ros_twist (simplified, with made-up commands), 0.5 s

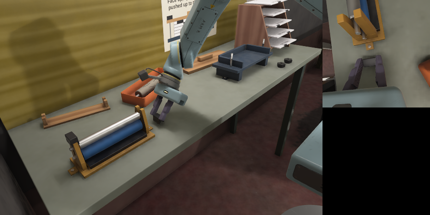R 543 322 34, 0 64 -76, 100 0 0, 30. Camera 65 682 410, 67 -54 -52, -66 -75 -7

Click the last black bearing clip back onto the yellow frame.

twist: {linear: {x: 0.000, y: 0.003, z: 0.108}, angular: {x: 0.00, y: 0.00, z: 0.00}}
gripper: {position: 0.001}
